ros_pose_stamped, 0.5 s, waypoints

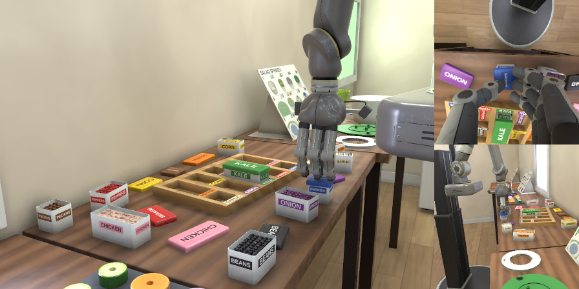R 363 -48 938, 0 2 -100, -24 97 2, 12, tips 0 -14 172, 30 20 177, 0 21 177, -30 19 177. Base. Camera -97 770 1220, 67 -70 -24, -72 -69 -2
pose: {position: {x: 0.3627, y: -0.0481, z: 0.9381}, orientation: {x: 0.120, y: -0.993, z: -0.010, w: 0.001}}
gripper: {position: 0.0122}
thumb: {thumb_x: 0.0000, thumb_y: -0.0144, thumb_z: 0.1722}
index: {index_x: 0.0303, index_y: 0.0197, index_z: 0.1767}
middle: {middle_x: 0.0000, middle_y: 0.0211, middle_z: 0.1769}
ring: {ring_x: -0.0303, ring_y: 0.0189, ring_z: 0.1767}
base: {forward: 0.0000, left: 0.0000, turn_left: 0.000}

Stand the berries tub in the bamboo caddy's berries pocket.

pose: {position: {x: 0.3640, y: -0.0479, z: 0.9370}, orientation: {x: 0.121, y: -0.993, z: -0.010, w: 0.000}}
gripper: {position: 0.0599}
thumb: {thumb_x: 0.0000, thumb_y: -0.0420, thumb_z: 0.1760}
index: {index_x: 0.0303, index_y: 0.0405, index_z: 0.1774}
middle: {middle_x: 0.0000, middle_y: 0.0407, middle_z: 0.1780}
ring: {ring_x: -0.0303, ring_y: 0.0402, ring_z: 0.1780}
base: {forward: -0.0001, left: 0.0000, turn_left: 0.000}
